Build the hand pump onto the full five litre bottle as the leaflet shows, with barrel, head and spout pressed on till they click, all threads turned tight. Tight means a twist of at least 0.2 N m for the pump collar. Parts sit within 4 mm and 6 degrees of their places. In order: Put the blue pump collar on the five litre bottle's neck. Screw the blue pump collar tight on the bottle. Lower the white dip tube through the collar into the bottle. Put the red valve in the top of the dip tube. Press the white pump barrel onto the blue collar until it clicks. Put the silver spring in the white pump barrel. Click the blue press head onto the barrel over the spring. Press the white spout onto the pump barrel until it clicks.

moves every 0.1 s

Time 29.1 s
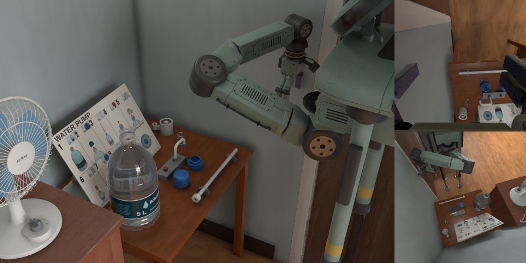C534 R578699599500600500446500416120e507653545

hold
R500497500
R500490500e500491500
R500483500e500483500
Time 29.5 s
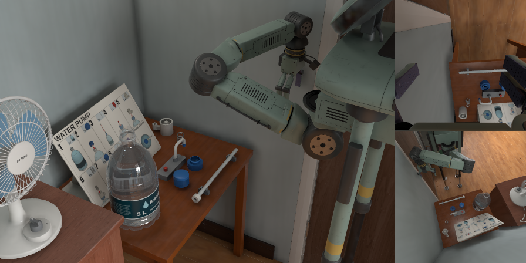C534 R578696599500600500446500416120e508651545

R500480500e500479500
R500483500e500481500
R500489500e500488500
Re500495500
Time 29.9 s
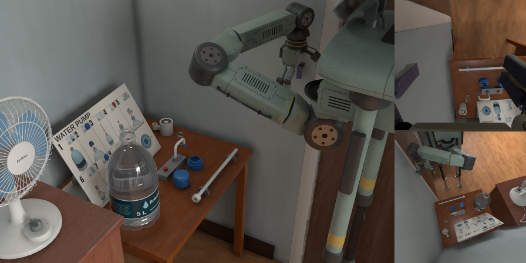C534 R578690599500600500446500416120e507644545

hold
hold
hold
R493501501500499500500
R484502502500497500500
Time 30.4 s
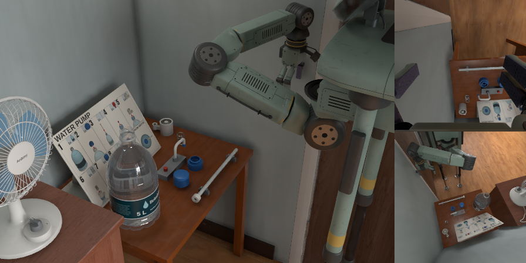C534 R577690599500600500446500416120e507644544

R470508503500494500500
R458515504500491500462
R450523506500489500500
R447530506500489500500
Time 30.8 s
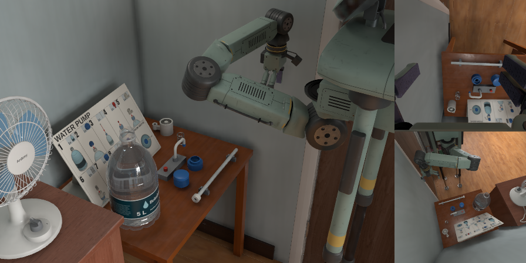C534 R561697600501600500457500410115e502651533

R448535505500489501500
R449539505500488501500
R451540506500488501500
R452541506501488501500
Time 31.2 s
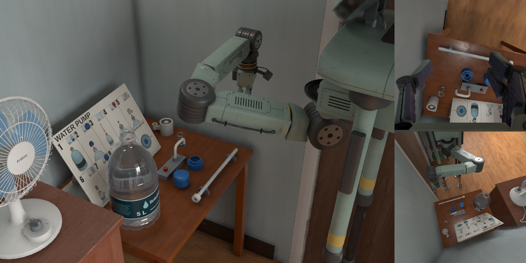C534 R539713602501600499474500404082e499662522

R453542505501488501500
R453544505500488501500
R456545505500489501500
R457545506501489501500
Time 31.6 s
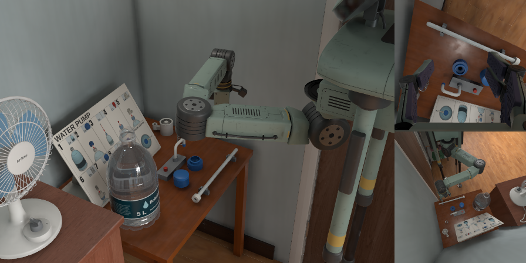C534 R519732604501600499491499400082e497671516

R456547506501489501500
R458548505501490501500
R466546504500492501500
R473542503500494501500
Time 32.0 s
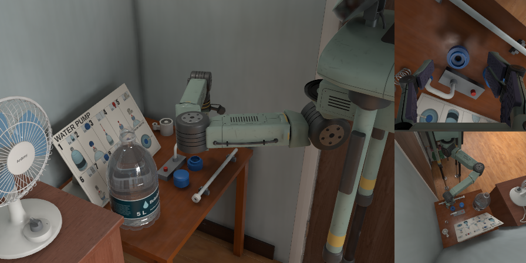C534 R501752605501600499505499400082e497681516

R484532503501496501500
R493521502
R498509501
hold
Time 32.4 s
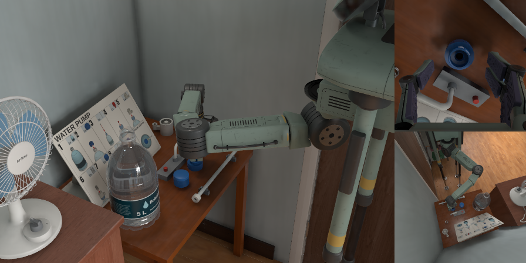C534 R497762606500600500509500400082e498686517

R500499501500499500500
hold
R500500501500500500500
R500500500
hold
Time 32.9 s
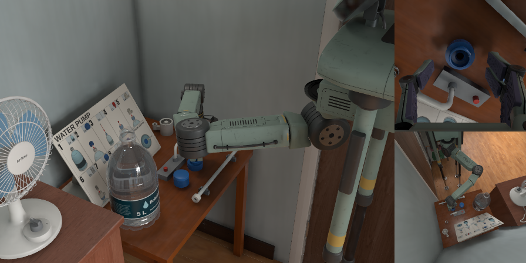C534 R497762606500600500509500400082e498686517

hold
R500507500
R499515500
R499524501
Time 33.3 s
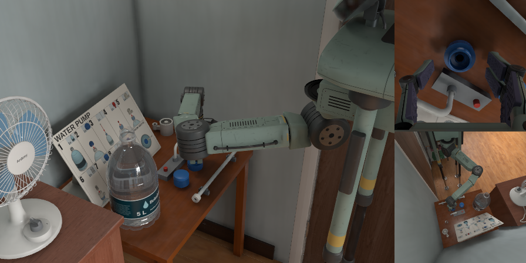C534 R496766606500600500509500400082e498688517

R500529501500500500469
R501526500e503518501
R500518499e502513500
R500509499
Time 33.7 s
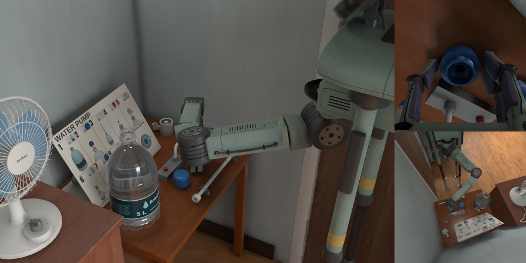C534 R497776606500600500509500400066e499694518

R499503500
hold
hold
hold
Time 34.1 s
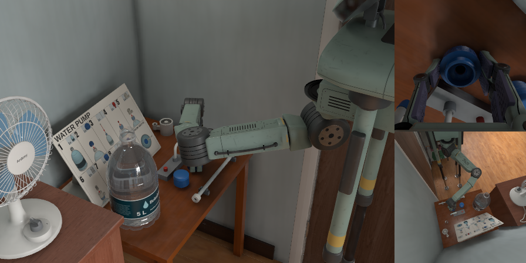C534 R496776606500600500509500400057e499694518

R501492500
R500483500500499500490
R497467497500493500500
R495454493500485500500
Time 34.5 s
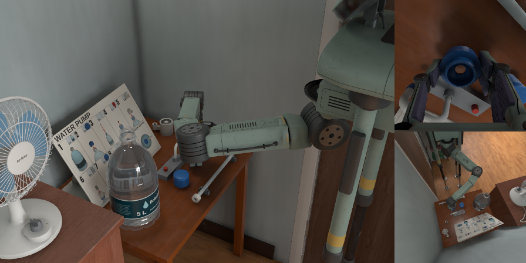C534 R496766605500600500517500401057e498690517

R491444487500472500500
R488442482500460500500
R485442478500450499500
R483446476499446499500
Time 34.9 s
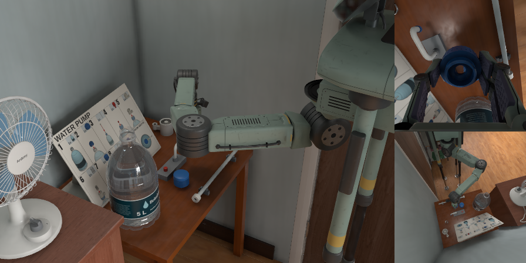C534 R490741597500600501571501430056e498678508

R482450475499443499500e504477478
R481452474500441500500e505479479
R481456474500441500500e506477480
R482460475499443499500e507475483
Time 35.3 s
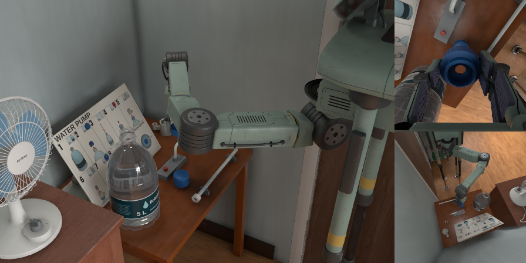C534 R483721586500600501600500509056e500668498

R482462475499443499500
R481461474500442500500
R482462474500442500500
R482464474500443500500
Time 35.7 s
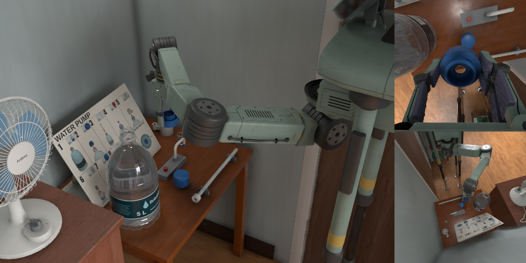C534 R475704574500600501557499582056e505656491

R481467474499443500500
R481468473499443500500
R480469472500443500500
R479470471500442500500
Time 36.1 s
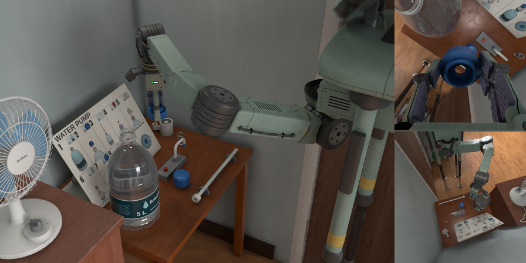C534 R467690562500600501475499597056e511645485

R479474470500443500500
R478478468499442500500e508492492
R476485465499443500500e504501491
R474494463500443500500e506496492
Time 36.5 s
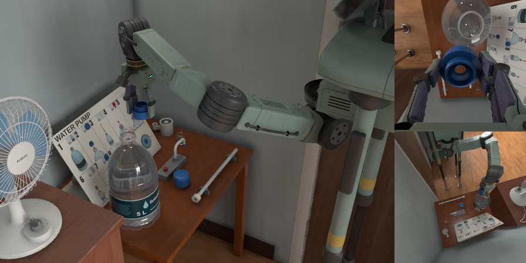C534 R457682547500600500410500544056e515640482

R473501463500445500500e508493492
R476506467500452500500e505496494
R483511477499467500500e503500495
R491513488499482501500e501503496
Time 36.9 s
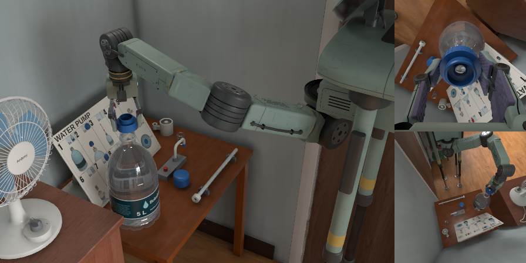C534 R448685535501600500401501484056e517638479

R497508496499493501500
hold
hold
hold
hold
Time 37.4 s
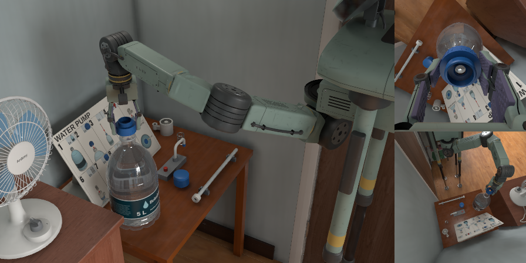C534 R448686535500600499402500481056e517639479

R500500506
R499500513
R498500516
R498500514
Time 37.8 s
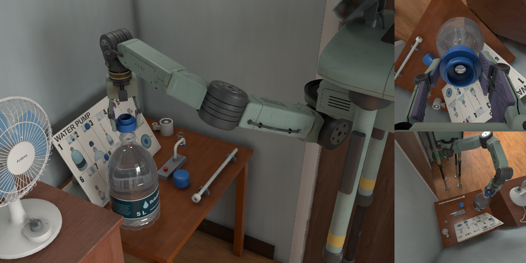C534 R447686540500600499402500481056e516639482

R499500508
R500500503
hold
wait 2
R500504499
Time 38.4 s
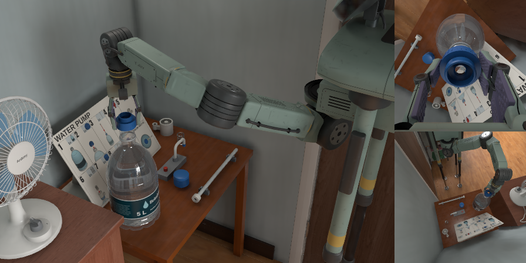C534 R447687541500600500402500481056e515639483

R500509499501500500500
R500514499
R500515500
R500513500
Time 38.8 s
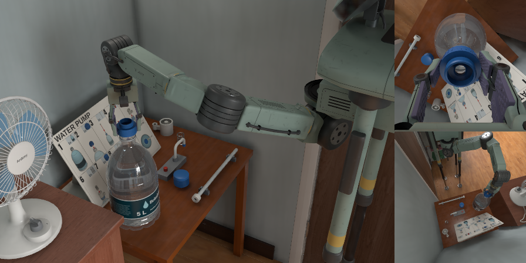C534 R447692541500600500402500481056e515641481

R500509500
R500504500
hold
hold
R500502500500509500500
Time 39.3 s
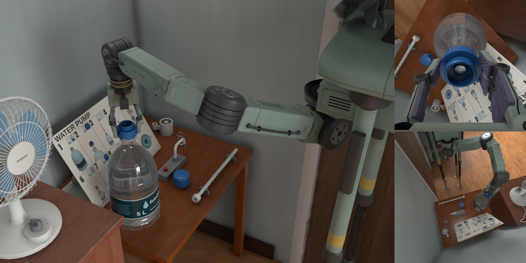C534 R447694541500600500402500481056e514642481

R500502500500521500500
R500502500500537500500
R500502500500550500500
R500502500500556500500
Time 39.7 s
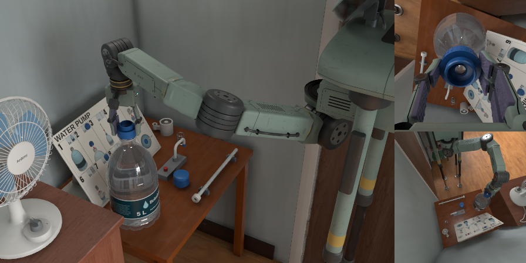C534 R447694541500600500405500530056e513645481

R500502500500558500500
R500501500500559500500
R500501500500558500500
R500501500500559500500
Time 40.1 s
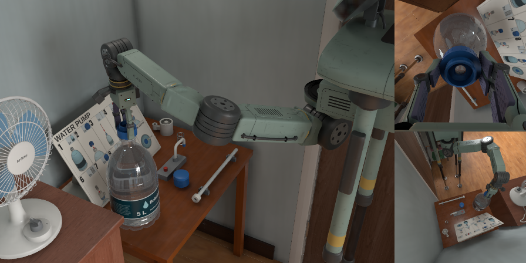C534 R447694541500600500461500592056e512649480

R501501500500557500500
R501501500500557500500
R501501500500557500500
R501501500500558500500
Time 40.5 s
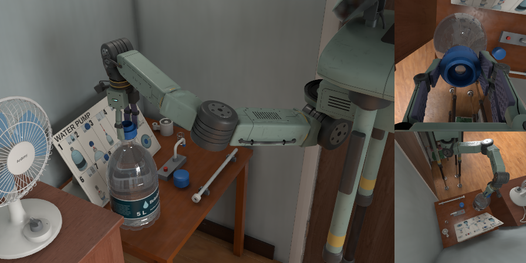C534 R447694541500600500544500590056e511652480

R501501499500557500500
R501501499500557500500e501500498
R501501499500558500500
R501501499500558500500
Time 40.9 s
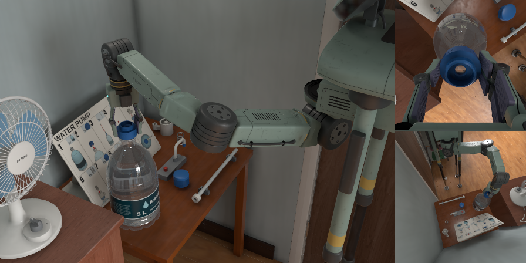C534 R447694541500600500597500526056e510654480

R501501499500557500500
R500501499500557500500e502496499
R500501499500555500500e503492499
R500501499500543500500
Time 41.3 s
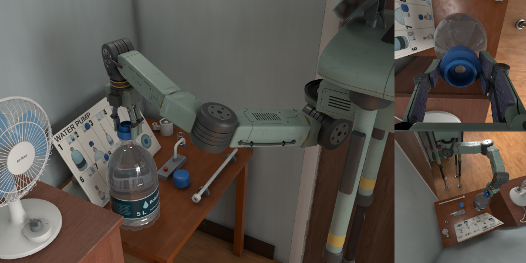C534 R447694541500600500584500446056e510653480

R500501499500530500500
R500501499500515500500
hold
hold
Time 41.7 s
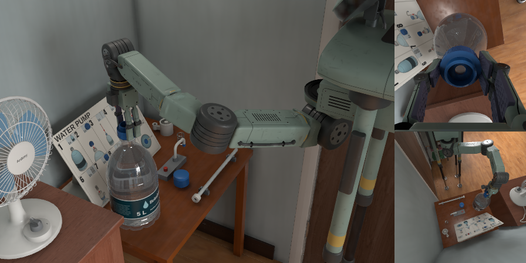C534 R447694541500600500566500425056e510654480

R500500499500500500515
R500499499
hold
R500499500500498500500
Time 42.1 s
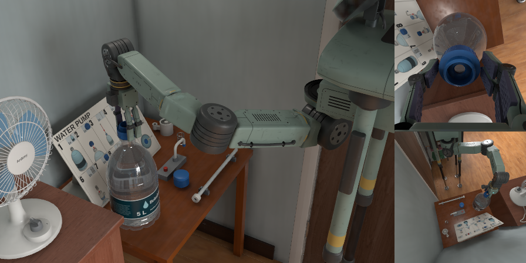C534 R447694541500600500566500425071e510654480

R500499500500490500500
R500500500500479500500
R500500500500464500500
R500500500500451500500
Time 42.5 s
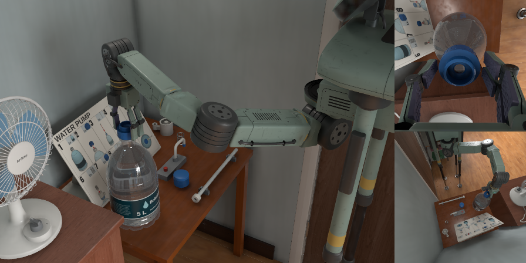C534 R447694541500600500586500449072e511652480

R500499500500445500500
R499500500500443500500
R499500500500442500500
R500500500500443500500
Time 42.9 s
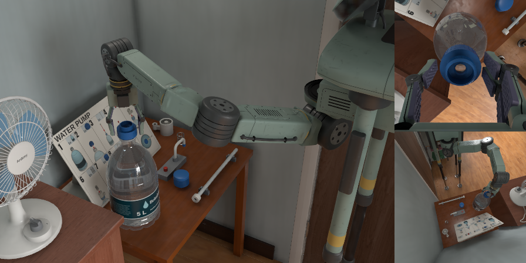C534 R447694541500600500595500530072e512649480

R501500500500444500500
R500500500500443501500
R500500500500443500500
R500499500500443500500
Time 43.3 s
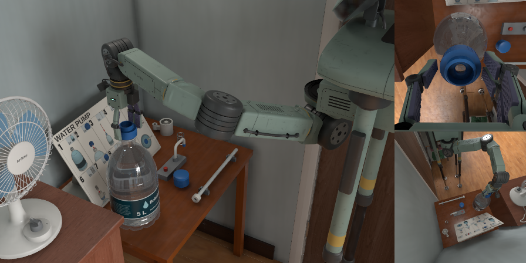C534 R447694541500600500540500592072e513644481

R500499500500443500500e501497500
R500500500500443500500
R500501500500442500500e502497500
R500500500500442500500e500503499
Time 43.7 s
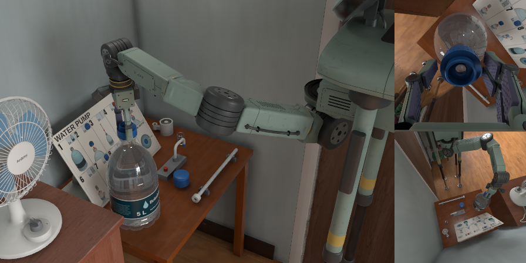C534 R447694541500600500456500590072e514642481

R500500500500443500500
R500500499500442500500e500501499
R500499500500444500500e499503499
R500500500500447500500
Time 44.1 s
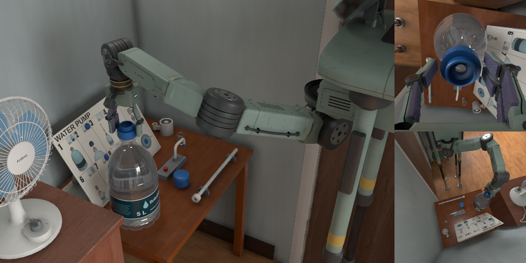C534 R447694541500600500404500527072e514643481

R500500500500457500500
R501500500500472500479
R500502500500486500500
R500503500
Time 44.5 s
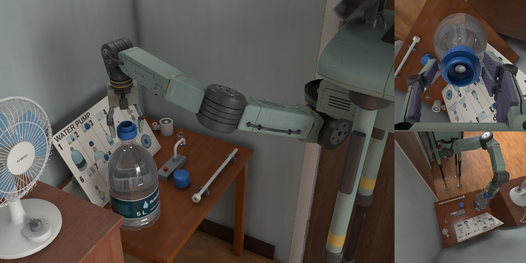C534 R447694541500600500402500481067e515641481

hold
R500500500500500500500
hold
hold
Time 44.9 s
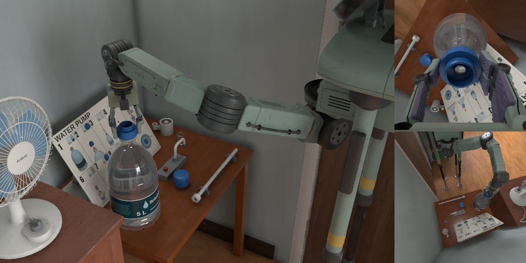C534 R447694541500600500402500480057e515641481

hold
R500500500500510500490
R500500500500522500500
R500500500500536500500
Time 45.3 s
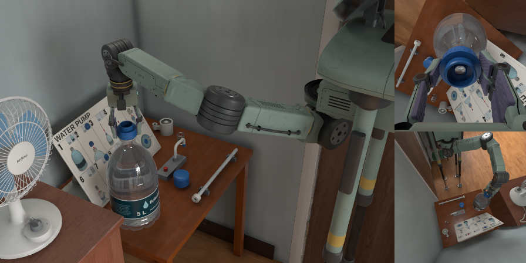C534 R447694541500600500400500496057e514642481

R500500500500549500500
R500500500500555500500
R500500500500558500500
R500500500500557500500
